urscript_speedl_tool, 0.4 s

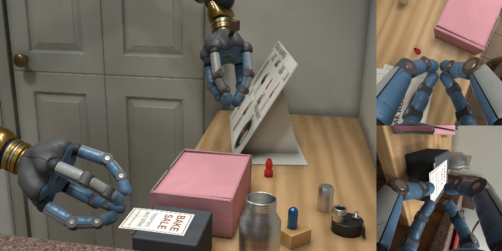R -128 393 803, 91 34 -23, 6 -67 -74, 29, tips 0 -25 179, 25 0 179, 0 24 179, -24 0 179. L 108 313 1213, 9 82 -56, -60 -40 -69, 10, tips 0 15 179, 15 0 179, 0 -15 179, -15 0 179. Base. Camera 494, 0 30 95, 100 0 0

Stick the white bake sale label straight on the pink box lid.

speedl(in_tool([-0.023, -0.021, 0.049, 0.00, 0.00, 0.00]), a=5) # right
rq_move(216) # right
set_thumb([0.000, 0.000, 0.000]) # right
set_index([0.000, 0.000, 0.000]) # right
set_middle([0.000, 0.000, 0.000]) # right
set_ring([0.000, 0.000, 0.000]) # right
speedl(in_tool([0.000, 0.000, 0.000, 0.00, 0.00, 0.00]), a=5) # left
rq_move(242) # left
set_thumb([0.000, 0.000, 0.000]) # left
set_index([0.000, 0.000, 0.000]) # left
set_middle([0.000, 0.000, 0.000]) # left
set_ring([0.000, 0.000, 0.000]) # left
set_base([0.000, 0.000, 0.000])
